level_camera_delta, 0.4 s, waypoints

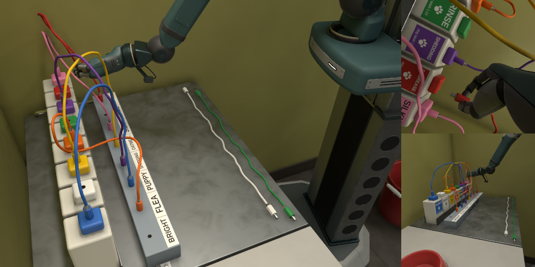R -331 487 874, -83 28 48, -52 -11 -85, 1, tips 14 36 123, 18 59 124, 7 45 62. Base. Camera 726, 1 64 77, 100 -1 0

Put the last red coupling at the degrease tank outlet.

R441517492508498505499t503523491i501478490m500500500 B500500500
